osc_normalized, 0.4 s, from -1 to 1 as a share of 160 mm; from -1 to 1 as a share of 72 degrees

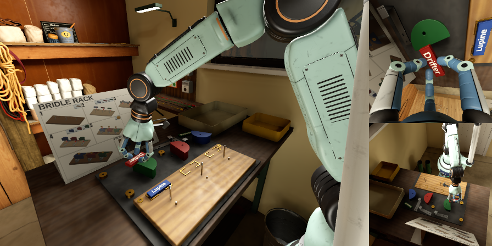R 441 274 113, 24 14 -96, -84 53 -13, 22, tips 0 -17 145, 20 12 146, -16 6 144. Base. Camera -48 410 446, 75 -52 -41, -56 -83 0

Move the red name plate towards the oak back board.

[-0.113, -0.248, 0.006, 0.239, -0.009, -0.570, 0.64, 0.000, -0.016, 0.009, 0.014, 0.009, 0.008, -0.020, 0.009, 0.013, 0.000, 0.000, 0.000]
